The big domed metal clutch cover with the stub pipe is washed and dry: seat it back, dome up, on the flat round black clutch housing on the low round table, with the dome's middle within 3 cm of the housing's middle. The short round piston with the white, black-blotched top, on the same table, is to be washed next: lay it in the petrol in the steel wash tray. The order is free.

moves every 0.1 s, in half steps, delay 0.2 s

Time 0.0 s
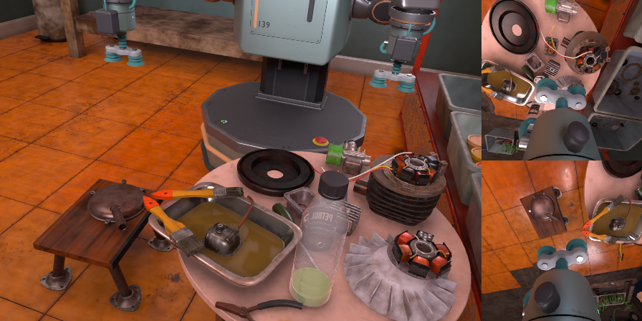C532 R449560427500600500595500468040e465473500 L571562417501600500594499467040e619472462

hold
R495510505
R489528514500498500500
R479550522500494500500
R471566530500490500500
R465580535500490500500
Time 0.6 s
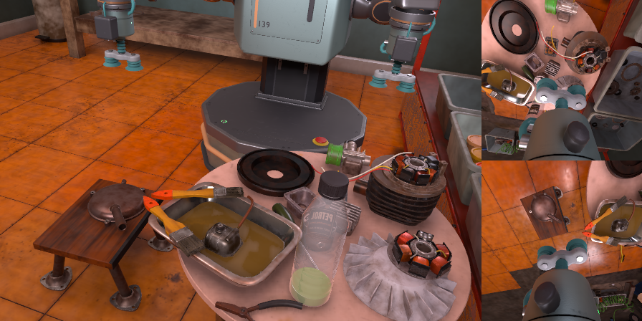C532 R447564429500600499595500469040e464474499 L571562417501600500594499467040e619472462

R465586539500488500500
R462590541500486500500
R465592539500486500500
R468594534500486500500
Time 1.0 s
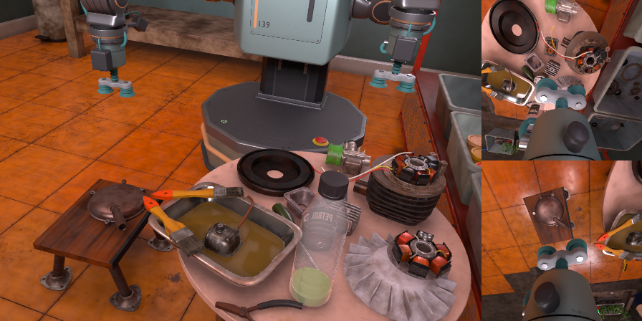C532 R440582437500600500597500477040e460478497 L571562417501600500594499467040e619473462

R470596532500486500500
R473598527500486502500
R478600524500486502500
R483600519500488500500
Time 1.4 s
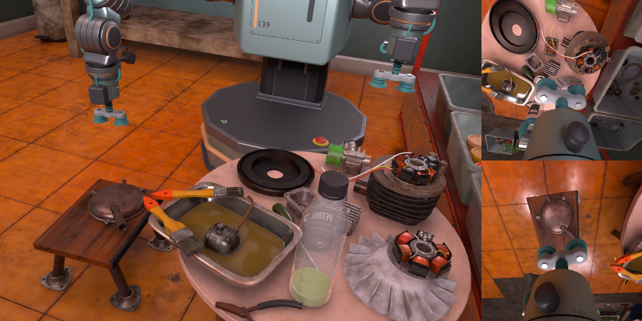C532 R433603444500600500599500488040e453487491 L571562417501600500594499467040e619473462

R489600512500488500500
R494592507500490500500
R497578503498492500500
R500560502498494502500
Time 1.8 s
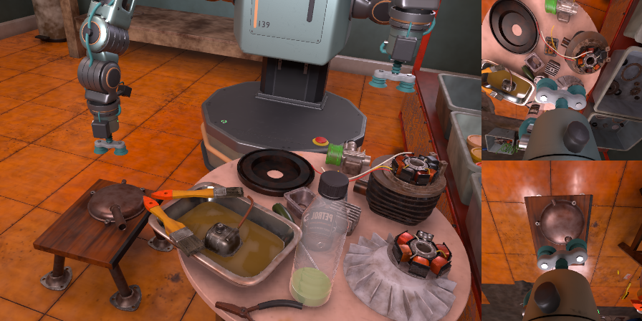C532 R430625448500600501600500497040e449502483 L571562417501600500594499467040e619472462

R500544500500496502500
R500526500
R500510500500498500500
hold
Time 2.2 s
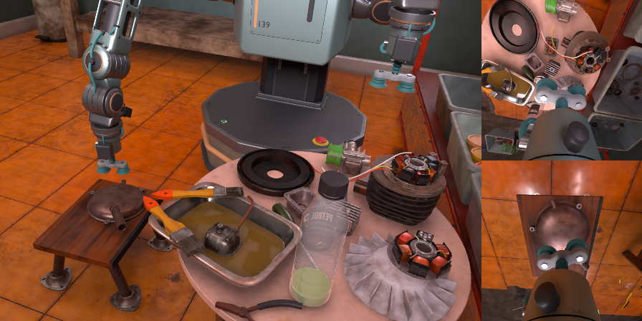C532 R429637448500600500600500501040e447514479 L571562417501600500594499467040e619472462

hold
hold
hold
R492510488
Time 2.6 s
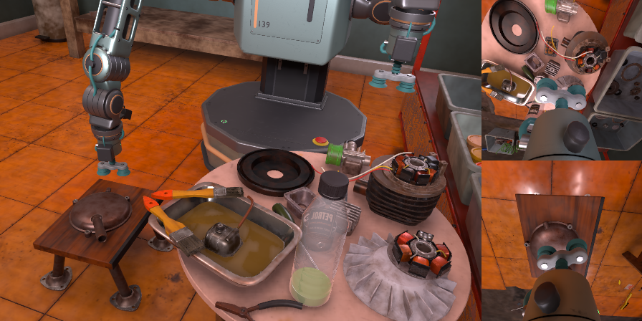C532 R429638448500600500600500502040e447515479 L571562417501600500594499467040e619472462

R484522478
R478532468
R475540464
R477546466
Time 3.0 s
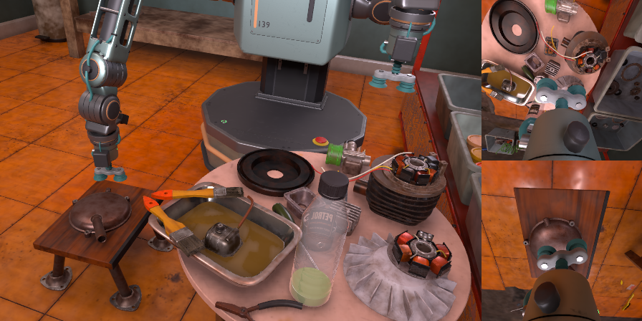C532 R427641445500600501600500502040e446518478 L571562417501600500594499467040e619472462

R479550473
R487546483
R495542493
R498532498
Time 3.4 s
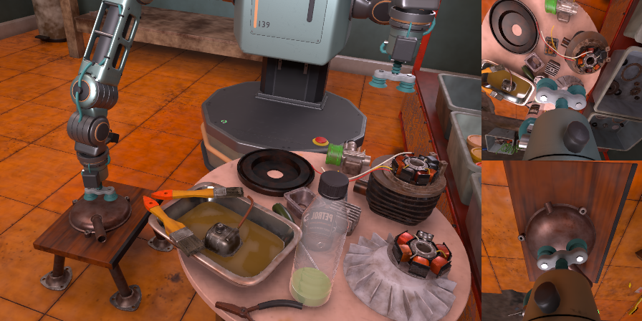C532 R422651438500600501600500501040e444531476 L571562417501600500594499467040e619472462

R500522500
R500512500
hold
hold
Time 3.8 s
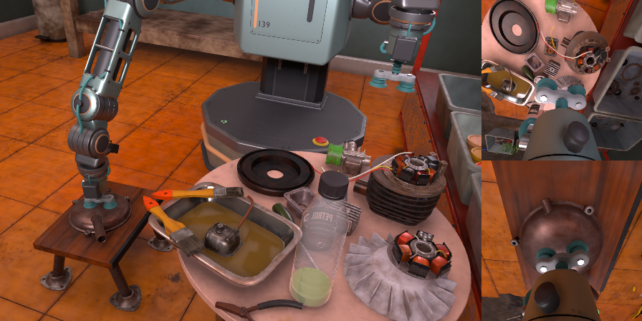C532 R422657437500600500600500501040e444539476 L571562417501600500594499467040e619472462

hold
R500502500500500500460
hold
hold
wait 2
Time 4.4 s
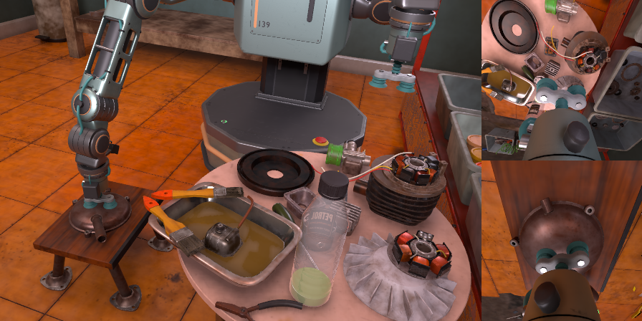C532 R422657437500600500600500501040e444539476 L571562417501600500594499467040e619473462

hold
hold
hold
R500482500
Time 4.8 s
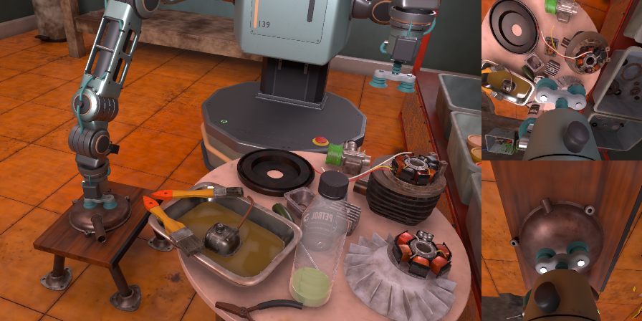C532 R422657437500600500600500501000e444539476 L571562417501600500594499467040e619473462

R500460500
R500432498
R500410500500502500500
R500398500500512500500
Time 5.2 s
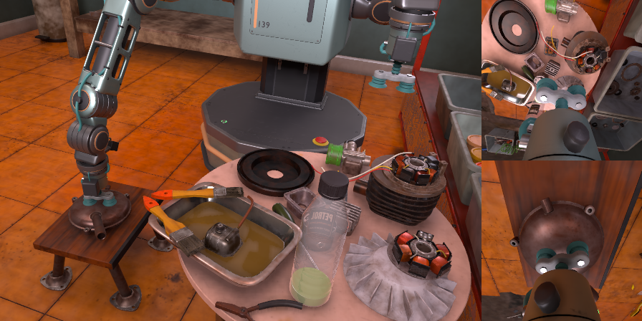C532 R422654437500600500600500501000e443535476 L571562417501600500594499467040e619473462

R500394500500524502500
R502392498502528502500
R506392499502530500500
R520398500500534500500
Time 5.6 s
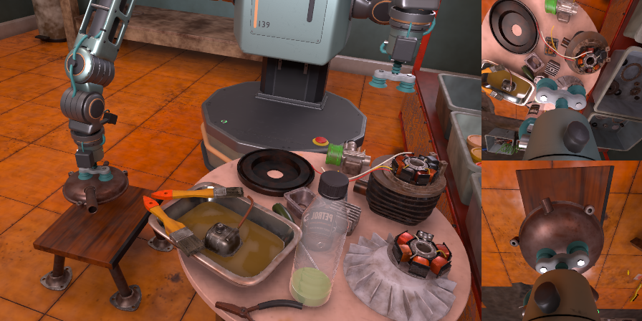C532 R422633437500600499600500492000e444517479 L571562417501600500594499467040e619472462

R540406503500536500500
R565428504502536500500
R583450506502536500500
R595472507502536502500
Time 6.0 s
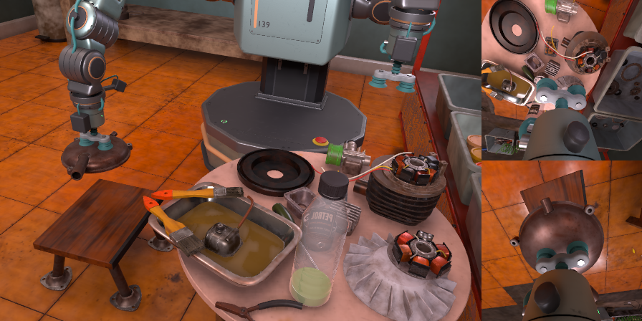C532 R427612438501600499595499468000e447499486 L571562417501600500594499467040e619472462

R599488508502536502500
R599496508500534500500
R595498507500534500500
R595498507500536500500
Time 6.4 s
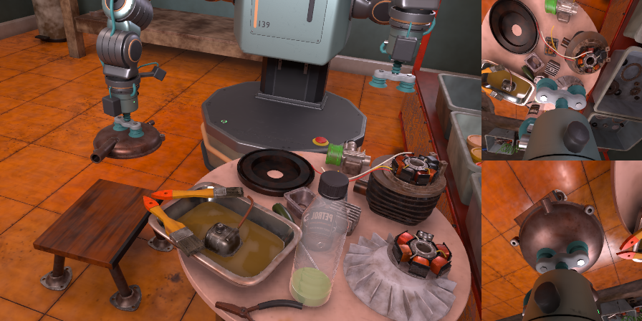C532 R447605439500600500583500444000e455490488 L571562417501600500594499467040e619472462

R597498507502536500500
R597498507502534500500
R597498507500534500500
R599498508500536500500
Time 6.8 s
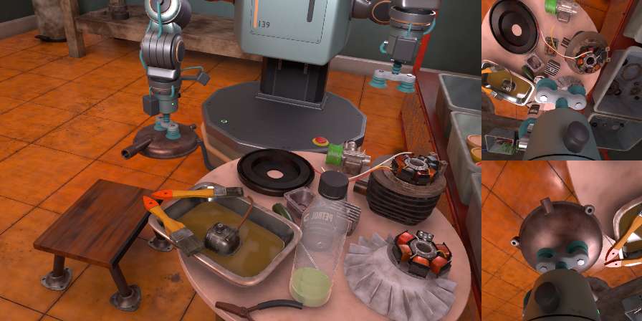C532 R467605441500600500564500423000e462488487 L571562417501600500594499467040e619472462

R601498506500536500500
R603498507500534500500
R603498509502534500500
R603500509502534500500
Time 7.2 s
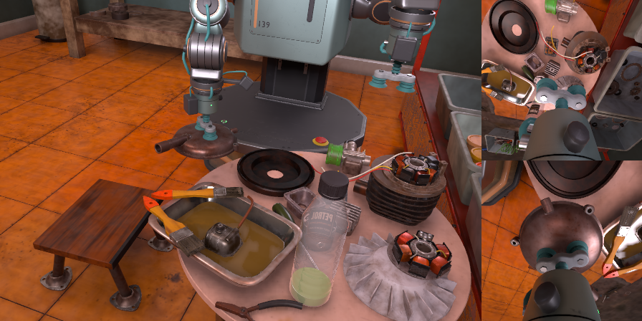C532 R489605442500600499541500409000e471489485 L571562417501600500594499467040e619472462

R603504509500532500500
R599514508500530500500e539534480
R591526506500526498500e527550471
R569538505500518498500e515560469
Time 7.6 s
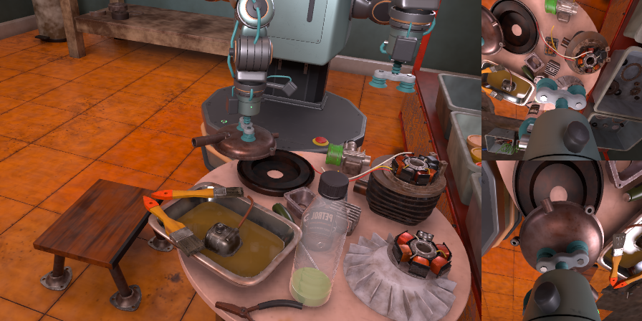C532 R512606444499600500517500401000e482491482 L571562417501600500594499467040e619472462

R546544504500510500500e505564468
R524542503500504500500e496558474
R508534502
R502518500
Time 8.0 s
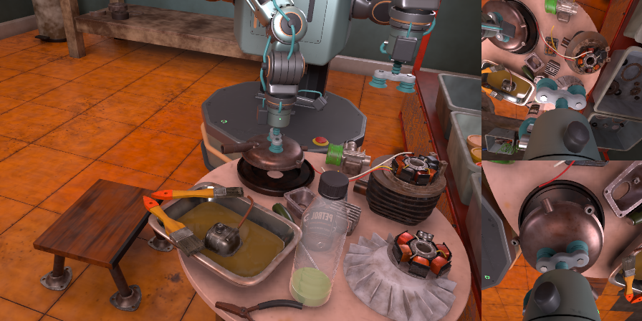C532 R527614445500600500502500400000e486504476 L571562417501600500594499467040e619473462

hold
hold
hold
R500500500
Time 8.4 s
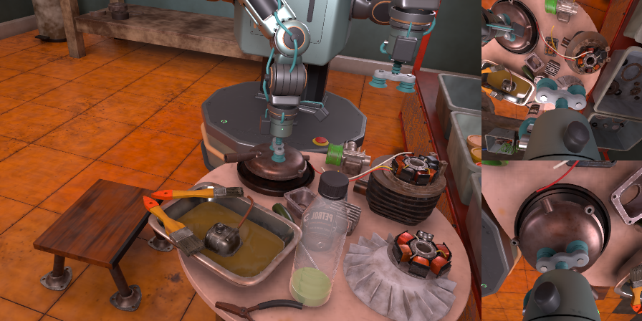C532 R528618445500600499502499400000e486509474 L571562417501600500594499467040e619473462

R500502498
R503506497502500500500
R503506497e499516494
R500506498e492520492
R500508498e489518493
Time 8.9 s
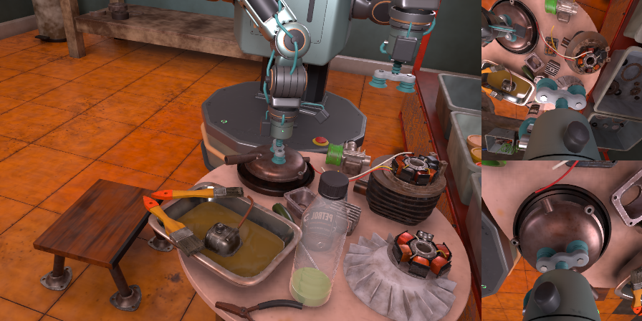C532 R529620445500600500502500400000e486510473 L571562417501600500594499467040e619473462

R500510500e495516495
R500510500
R500508500
R500498500
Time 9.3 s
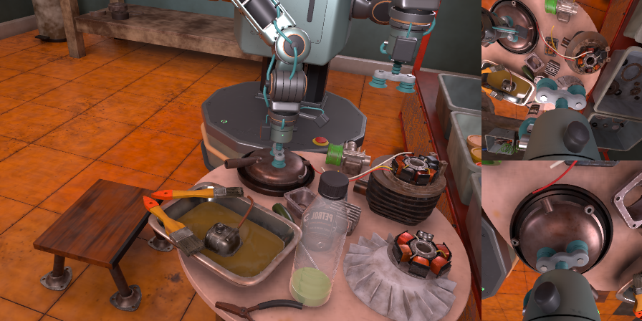C532 R529622445500600500502500400000e484514472 L571562417501600500594499467040e619473462

hold
hold
hold
hold
hold
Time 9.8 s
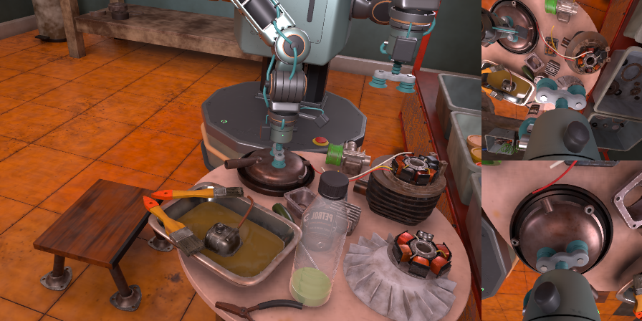C532 R529622445500600500502500400000e484514472 L571562417501600500594499467040e619473462

R500500500500500500530
hold
hold
hold
hold
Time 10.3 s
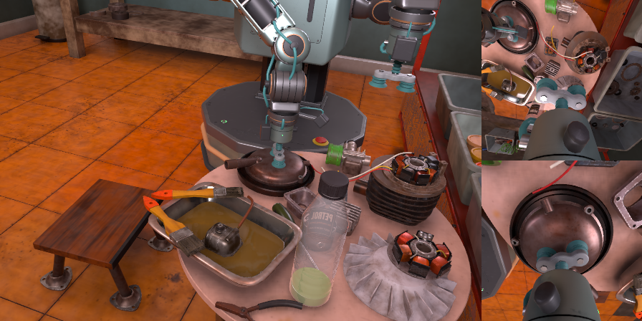C532 R529622445500600500502500400040e484514472 L571562417501600500594499467040e619472462

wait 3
R500482502 L488506491
R500462502 L472516479
R500442500 L456524468
R500424500 L446530459
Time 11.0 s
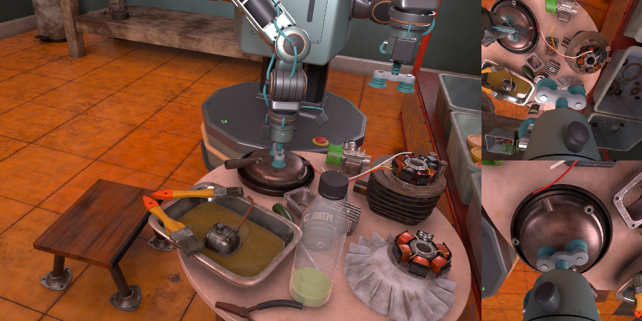C532 R529620445500600500502500400040e484513472 L570563416501600500594499467040e618473461

R492412506 L437536451
R480412516 L432540448
R464422531 L433548450
R449436544 L437556453
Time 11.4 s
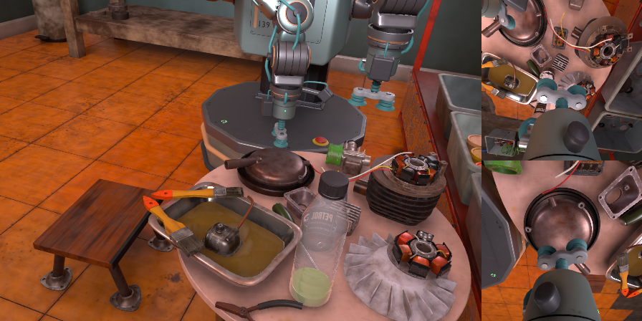C532 R528604445500600500502500400040e481501477 L559569408501600500594499467040e606478453

R437450553 L442564456
R432460558 L449572462
R429468562 L462578469
R428474564 L472578477
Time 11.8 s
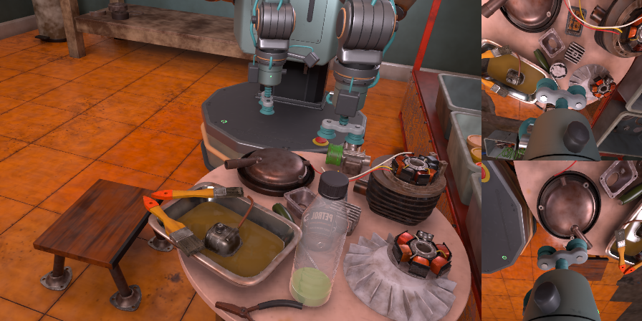C532 R518590454500600499502499400040e469489485 L545581397501600501594499467040e590488444

R428476564 L481572485
R431478562 L490562492
R436480555e435486551 L495546495
R444482547 L500534498
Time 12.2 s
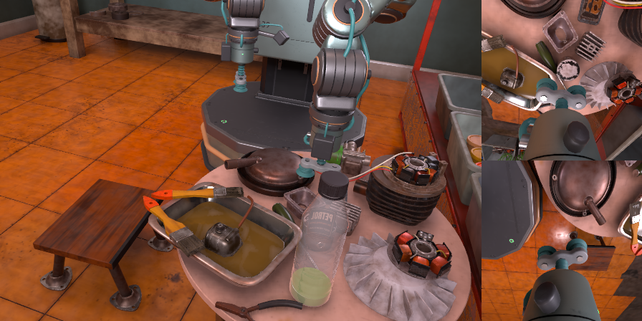C532 R503584468500600499502499400040e453481496 L539598392501600501595500467040e581501438

R456486539 L500518500
R469490530
R482494516
hold
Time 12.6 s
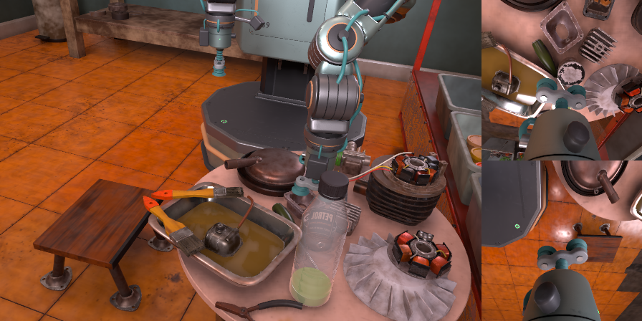C532 R491580478500600499502499400040e441478507 L538605392501600500595500467040e580506436

hold
hold
L500516502
L500536502
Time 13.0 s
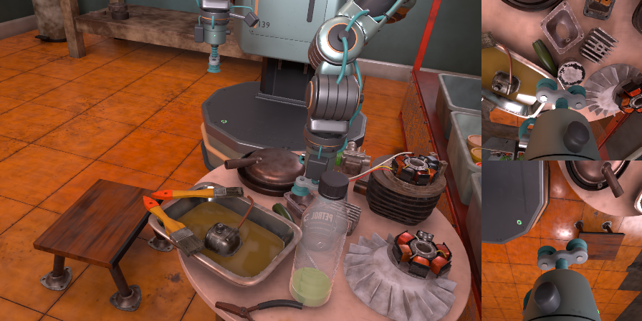C532 R488579480500600500502500400040e439478509 L538605392500600500595500467040e580506436

L502552502
L502558502
L500554502
L500544502
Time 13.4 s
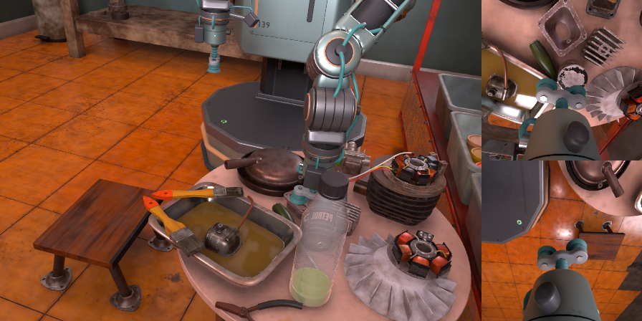C532 R488579480500600500502500400040e439478509 L538612392500600500595500467040e579510435

L500534500
L500524500
L500512500
hold
